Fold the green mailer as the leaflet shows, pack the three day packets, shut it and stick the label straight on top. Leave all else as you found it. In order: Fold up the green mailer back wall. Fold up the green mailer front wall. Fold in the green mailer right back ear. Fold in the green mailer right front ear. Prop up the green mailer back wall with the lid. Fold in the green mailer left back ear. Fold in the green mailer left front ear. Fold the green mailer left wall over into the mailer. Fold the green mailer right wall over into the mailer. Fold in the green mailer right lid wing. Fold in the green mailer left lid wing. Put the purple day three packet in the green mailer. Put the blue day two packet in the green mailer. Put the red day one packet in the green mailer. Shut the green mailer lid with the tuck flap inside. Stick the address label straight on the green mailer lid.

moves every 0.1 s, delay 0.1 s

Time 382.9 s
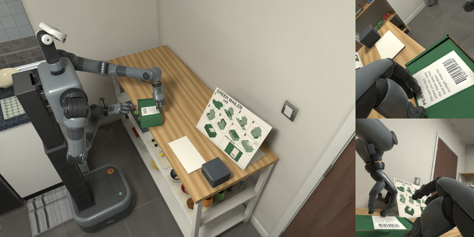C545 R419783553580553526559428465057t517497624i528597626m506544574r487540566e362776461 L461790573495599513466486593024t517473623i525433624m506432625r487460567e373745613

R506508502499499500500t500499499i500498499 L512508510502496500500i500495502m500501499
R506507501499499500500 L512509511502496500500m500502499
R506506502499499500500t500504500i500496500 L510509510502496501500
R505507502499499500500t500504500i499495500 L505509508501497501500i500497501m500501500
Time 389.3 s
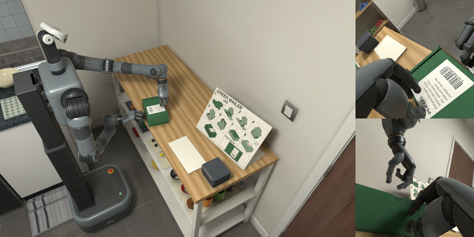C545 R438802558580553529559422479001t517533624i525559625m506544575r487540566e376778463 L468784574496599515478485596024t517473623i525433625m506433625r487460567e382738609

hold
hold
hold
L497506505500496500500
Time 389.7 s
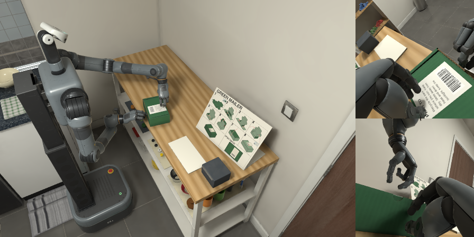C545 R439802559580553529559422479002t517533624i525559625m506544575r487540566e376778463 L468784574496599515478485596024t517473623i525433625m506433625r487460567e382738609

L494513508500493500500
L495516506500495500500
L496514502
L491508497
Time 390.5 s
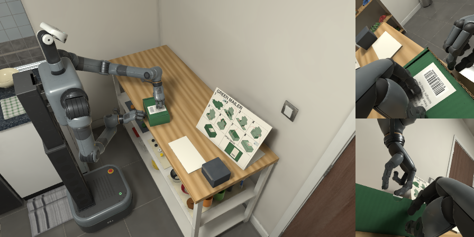C545 R439802559580553529559422479002t517533624i525559625m506544575r487540566e376778463 L459790574496599515471485594022t517473623i525435624m506434624r487460567e372744615

L478504494i500496501m500498501
L477504493
L479502494i500495501
L491496498m500498501
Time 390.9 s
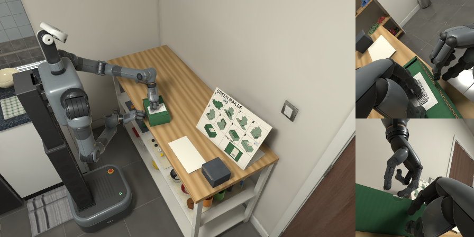C545 R439802559580553529559422479002t517533624i525559625m506544575r487540566e376778463 L450790571496599515471485594023t517473623i525434625m506433624r487460567e365748618

L507490501
L523490500i500499500
L533495497i500502500m500501500
L535498496
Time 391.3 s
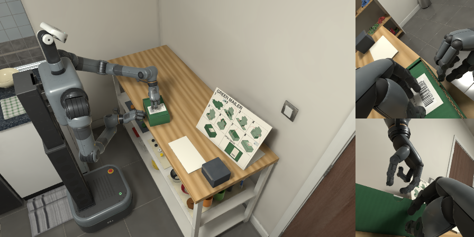C545 R439802559580553529559422479002t517533624i525559625m506544575r487540566e376778463 L457787571495599515471485595025t517473623i526431625m506432625r487460567e372744615

L533501497
L523507500
L511512501
L493509498
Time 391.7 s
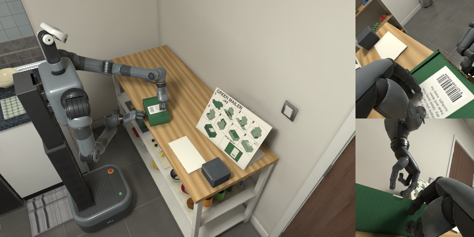C545 R439802559580553529559422479002t517533624i525560625m506544575r487540566e376778463 L468790570495599515471485595023t517473623i525433625m506434625r487460567e380740608

L479505494m500499500
L471505492i500499500
L470505492i500498500
L470504492i500497500
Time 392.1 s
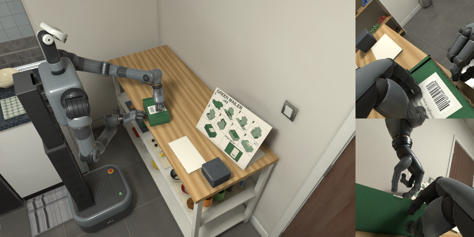C545 R439802559580553529559422479002t517533624i525560625m506544575r487540566e376778463 L458790567496599515471485595022t517473623i525436624m506434624r487460567e373746613

L472502493m500498501
L486496498i500496501
L503489506m500498501
L517489518i500500501
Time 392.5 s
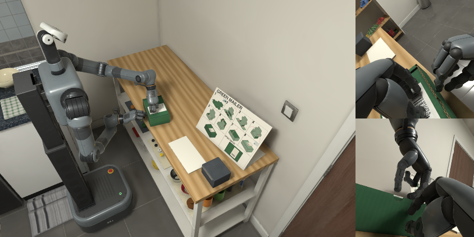C545 R439802559580553529559422479002t517533624i525560625m506544575r487540566e376778463 L452788567496599515471485594025t517473623i525432625m506433625r487460567e369747615

L522495528i500501500m500501500
L522499533
L520501532i500501499
L516507521
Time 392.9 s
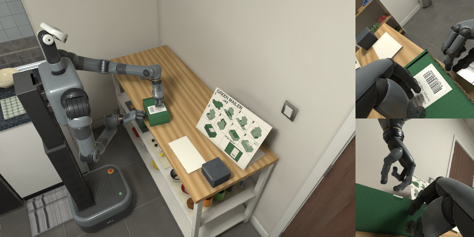C545 R439802559580553529559422479002t517533624i525560625m506544575r487540566e376778463 L462787579495599514471485595024t517473623i525433625m506434625r487460567e374742615

L509512509
L494510499
L479505494m500499500
L471504492i500499501
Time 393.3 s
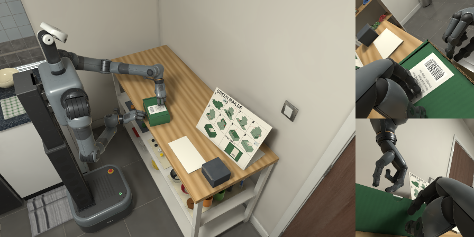C545 R439802558580553529559422479002t517533624i525560625m506544575r487540566e376778463 L460790580496599515471485595022t517473623i525435624m506435624r487460567e372743616

L469504492m500497501
L470504491i500498501m500497501
L472502491i500497501
L481493494
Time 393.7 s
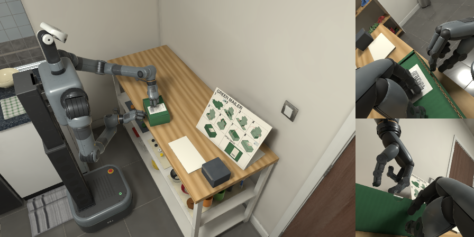C545 R439802559580553529559422479002t517533624i525560625m506544575r487540566e376778463 L450790577496599515471485595022t517473623i525435624m506434624r487460567e365747619

L492483499t500501500i500496501m500497501
L497477505499499500500i500498500m500499500
R498500499t500498500i500502500 L496477510497499499500t500503501i500498500m500498500
R490498496 L492480517496498499500t500503500i500498499
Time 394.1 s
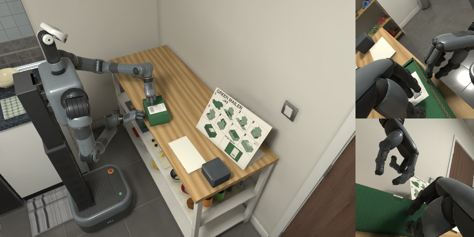C545 R439802559580553529559422479002t517533624i525560625m506544575r487540566e376778463 L446782579496599513470487595027t517475624i526431625m506431625r487460567e361746623

R480496493t500497500i500502500 L489482524494497498500
R476491490t500496500i500503500 L488482528493497498500t500504500i500497500m500497500
R476486487t500497500 L488483528493498498500t500502500i500498500m500498500
R477483485t500495500i500505500 L489483527493498498500t500505500i500495500m500495500
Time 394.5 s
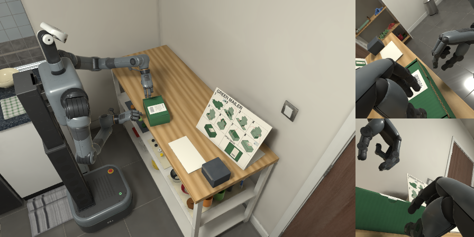C545 R431799555580553529559422479007t517530624i525563625m506544575r487540566e373777460 L442775588499600505467495594033t516478624i526428625m506429625r487460567e354746627

R478482484t500498500i500502500 L489484527493497498500t500502500i500498500m500498500
R478481485t500493500i500507500 L489483528493497498500t500507500i501494500m500493500
R479482486t500489500i501511500 L489484526494498498500t500511500i501490500m500489500
R487489491500500500500t500484500i501516500 L493491517496499499500t500516500i501485500m500485500
